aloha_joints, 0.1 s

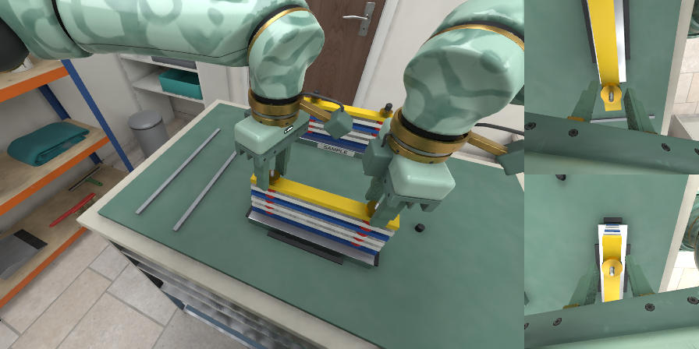R joints 124 38 -99 123 -104 103 143, 394 -132 146, 1 0 -100, -100 4 -1, 38. L joints 122 18 -100 103 -101 100 -73, 439 32 145, 1 0 -100, -83 56 0, 38. Torso joints 271. Base. Head 8 46. Camera 173 11 426, 68 10 -73, 14 -99 0
[2.133, 0.319, -1.740, 1.802, -1.771, 1.745, -1.274, 0.34, 2.162, 0.671, -1.726, 2.153, -1.820, 1.794, 2.493, 0.35, 0.271, 0.000, 0.000, 0.000, 0.143, 0.811]

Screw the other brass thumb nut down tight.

[2.136, 0.322, -1.739, 1.802, -1.770, 1.748, -1.277, 0.34, 2.166, 0.672, -1.724, 2.153, -1.817, 1.797, 2.490, 0.35, 0.271, 0.000, 0.000, 0.000, 0.144, 0.811]
